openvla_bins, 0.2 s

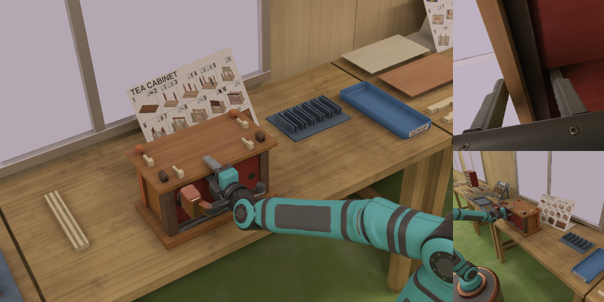R -49 47 1688, -53 -48 70, 5 80 60, 50. Base. Camera 2042, -5 -80 -59

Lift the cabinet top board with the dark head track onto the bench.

128 128 128 128 128 128 23 128 128 128
